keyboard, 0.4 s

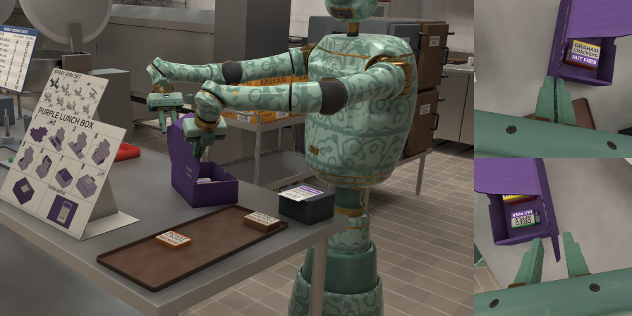R -203 417 1738, 21 83 -51, -92 0 -38, 26. L -93 417 1475, -20 83 51, 92 -2 38, 1. Base. Camera 1498, 1 28 96, 100 -4 0

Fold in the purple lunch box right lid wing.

R> d1 f2 s1 x26 L> x1
